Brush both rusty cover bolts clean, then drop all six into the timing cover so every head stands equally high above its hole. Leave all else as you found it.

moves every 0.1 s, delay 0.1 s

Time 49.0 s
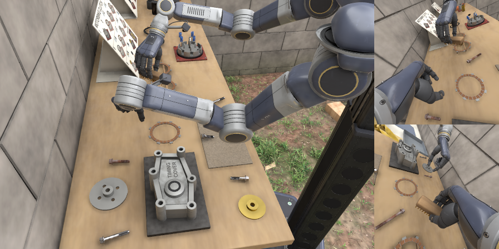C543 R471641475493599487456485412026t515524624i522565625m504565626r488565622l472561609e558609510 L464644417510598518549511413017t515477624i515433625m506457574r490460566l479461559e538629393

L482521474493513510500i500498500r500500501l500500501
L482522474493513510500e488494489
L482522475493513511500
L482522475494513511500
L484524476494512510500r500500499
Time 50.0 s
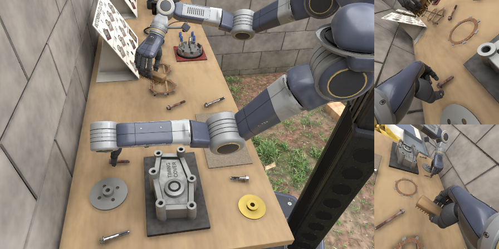C543 R471641474493599487456485412026t515524624i522565625m504565626r488565622l472561609e558609510 L447669395483599498510500400017t515476625i515431625m506457574r490460566l479461560e529626380

hold
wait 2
L502499500
L502498501
hold
hold
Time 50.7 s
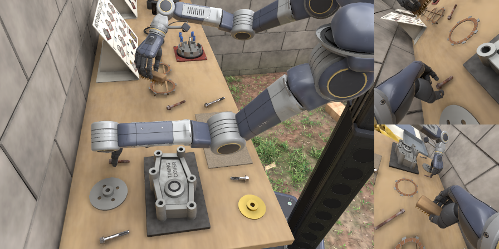C543 R471641474493599487456485412026t515524624i522565625m504565626r488565622l472561609e558609510 L447669395483599498510500400017t515476625i515431625m506457574r490460566l479461560e530626380

hold
L501506503
L501513506500499500500
L501514505
L501512503
L501507501
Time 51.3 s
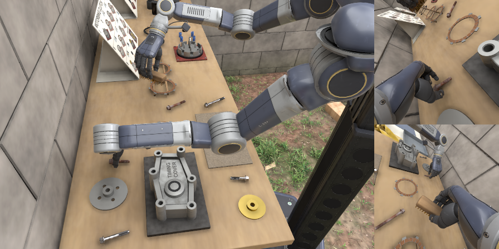C543 R471641474493599487456485412026t515524624i522565625m504565626r488565622l472561609e558609510 L447673397483599498511500401017t515476625i515431625m506457574r490460566l479461560e530627380

hold
hold
hold
Lt500494500i499503500
R501499499 Li499504500
L502500499t500493500i500505500
